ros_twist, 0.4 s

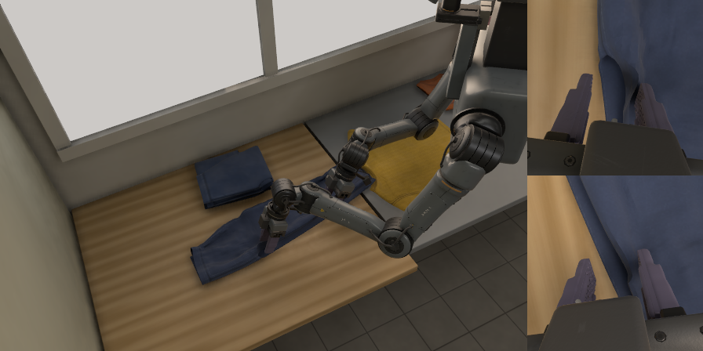R 432 188 44, 35 39 -85, 61 -78 -11, 45. L 584 386 42, 24 31 -92, 59 -80 -11, 45. Base. Camera 202 1236 1355, 27 -63 -73, -95 -30 -9

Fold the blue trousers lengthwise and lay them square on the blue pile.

right_twist: {linear: {x: 0.004, y: -0.007, z: 0.076}, angular: {x: -0.08, y: -0.12, z: -0.14}}
right_gripper: {position: 0.045}
left_twist: {linear: {x: -0.012, y: -0.004, z: 0.076}, angular: {x: -0.03, y: -0.06, z: 0.00}}
left_gripper: {position: 0.045}
cmd_vel: {linear: {x: 0.000, y: 0.000}, angular: {z: 0.000}}
